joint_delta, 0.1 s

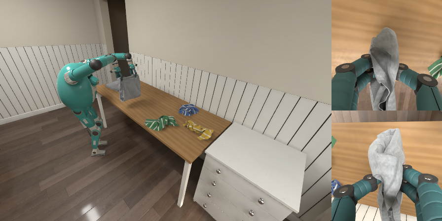R joints 118 55 -84 105 101 -90 -52, 454 -116 1124, 24 -13 -96, -55 80 -24, 5, tips 0 -11 144, 12 10 145, -12 10 145. L joints 112 27 -78 50 -80 84 -7, 609 -5 1126, 24 -13 -96, 55 -80 25, 2, tips 0 9 144, 12 -11 146, -12 -11 146. Torso joints 486. Base. Camera 581 -1679 1666, 22 82 -52, 97 -22 5

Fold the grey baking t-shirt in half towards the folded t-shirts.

R486492484508489522531495t500517491i500488494m500488495 L481500494513491482491498t500483491i500514494m500514494 B500500500
